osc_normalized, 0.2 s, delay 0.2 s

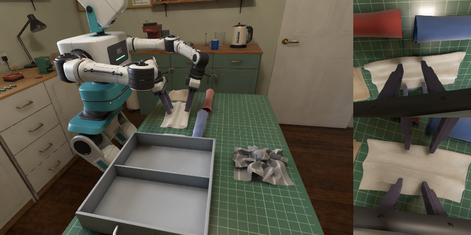R 375 2 25, 30 2 -95, 5 -100 0, 48. L 471 3 43, -26 -1 -97, 5 -100 0, 46. Base. Camera 589 -904 508, -17 85 -50, 98 17 -5

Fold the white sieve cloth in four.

[-0.020, 0.001, -0.005, 0.000, 0.000, 0.000, 0.24, 0.000, 0.000, 0.000, 0.000, 0.000, 0.000, 0.29, 0.000, 0.000, 0.000]
